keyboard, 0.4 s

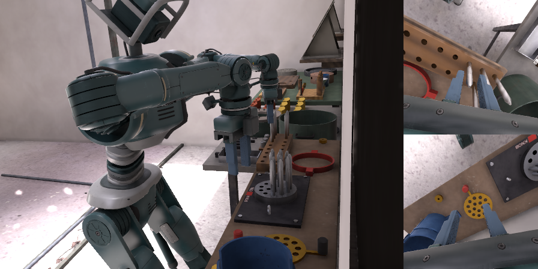R 56 340 832, 1 100 0, 59 0 81, 44. L 222 419 1454, 0 100 2, 7 -2 100, 26. Base. Camera 540, -3 30 95, 100 8 0

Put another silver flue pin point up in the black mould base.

L> r1 x26
